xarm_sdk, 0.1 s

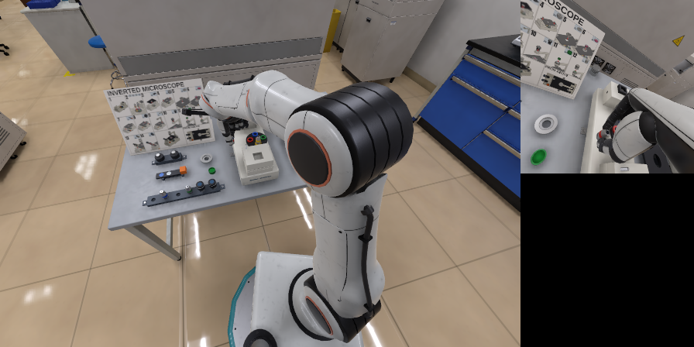R 607 338 873, -2 -1 -100, 100 -1 -2, 7, tips 21 47 177, 22 85 178, 10 64 89, -14 61 80, -31 59 72. Base. Camera 15 164 1434, 59 5 -80, 9 -100 0
arm.set_servo_cartesian([607.3, 337.6, 873.2, -179.1, 0.5, 89.3])
arm.set_gripper_position(42)
arm.move_thumb(20.9, 46.7, 176.5)
arm.move_index(22.1, 85.1, 178.1)
arm.move_middle(9.7, 64.4, 89.2)
arm.move_ring(-14.0, 60.9, 79.8)
arm.move_little(-30.9, 59.1, 72.4)
base.move(0.0, 0.0, 0.0)

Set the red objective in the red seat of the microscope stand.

arm.set_servo_cartesian([649.7, 297.7, 869.5, -179.8, 0.2, 92.8])
arm.set_gripper_position(0)
arm.move_thumb(22.2, 61.5, 172.5)
arm.move_index(24.2, 70.8, 172.9)
arm.move_middle(9.6, 63.7, 89.5)
arm.move_ring(-14.4, 60.5, 79.9)
arm.move_little(-30.1, 58.5, 72.7)
